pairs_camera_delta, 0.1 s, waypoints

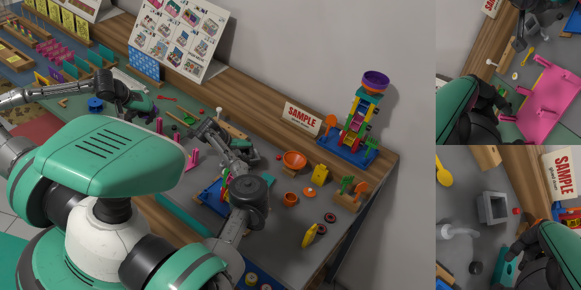R 80 76 1438, 29 88 37, 63 -47 62, 19, tips 15 23 124, 15 70 125, 6 43 74, -10 40 66, -21 39 60. L -240 -67 1342, -21 54 82, -89 23 -38, 21, tips 15 -22 125, 16 -72 126, 7 -43 74, -10 -40 66, -22 -39 60. Base. Camera 1079, 10 -73 -67

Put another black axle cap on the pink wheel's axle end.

R: position x=-1 y=+0 z=+0 grip=+1 thumb thumb_x=+0 thumb_y=+0 thumb_z=+0 index index_x=+0 index_y=+0 index_z=+0 middle middle_x=+0 middle_y=+0 middle_z=+0 ring ring_x=+0 ring_y=+0 ring_z=-2 little little_x=+0 little_y=+0 little_z=+0 | L: position x=+0 y=+0 z=+0 rotation rx=-0.2 ry=+0.1 rz=-0.3 grip=-1 thumb thumb_x=+0 thumb_y=+0 thumb_z=+0 index index_x=+0 index_y=+0 index_z=+0 middle middle_x=+0 middle_y=+0 middle_z=+0 ring ring_x=+0 ring_y=-1 ring_z=-1 little little_x=+1 little_y=+0 little_z=-1 | base forward=+0 left=+0 turn_left=+0.0
